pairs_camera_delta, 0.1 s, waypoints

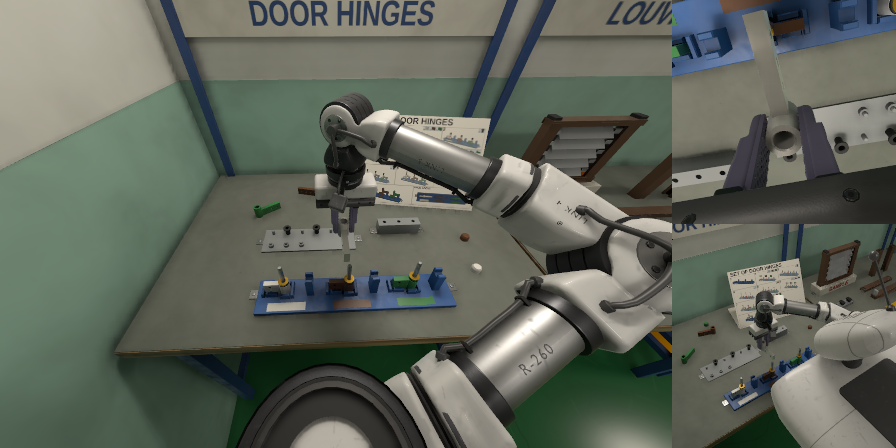R 17 5 492, 0 71 70, -100 5 -5, 24. Base. Camera 519, 0 -72 -69

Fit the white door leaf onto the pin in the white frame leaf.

position x=-100 y=+15 z=-49 rotation rx=+0.2 ry=-44.3 rz=-42.6 grip=-8 | base forward=+0 left=+0 turn_left=+0.0
